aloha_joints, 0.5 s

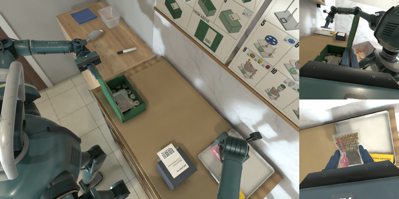R joints 112 53 -119 84 -90 58 34, 607 -354 116, 44 -1 -90, -4 -100 -1, 58. L joints 63 83 -77 104 -7 73 -104, 364 240 178, -8 -99 -8, -100 9 -4, 2. Torso joints 357. Base. Camera 215 -308 815, 35 40 -85, 78 -63 2
[1.098, 1.453, -1.336, 1.819, -0.131, 1.274, -1.811, 0.02, 1.947, 0.922, -2.071, 1.459, -1.570, 1.011, 0.589, 0.53, 0.357, 0.000, 0.000, 0.000]

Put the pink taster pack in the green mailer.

[1.096, 1.452, -1.337, 1.819, -0.130, 1.273, -1.815, 0.00, 1.957, 0.913, -2.017, 1.615, -1.526, 1.016, 0.459, 0.52, 0.357, 0.000, 0.000, 0.000]
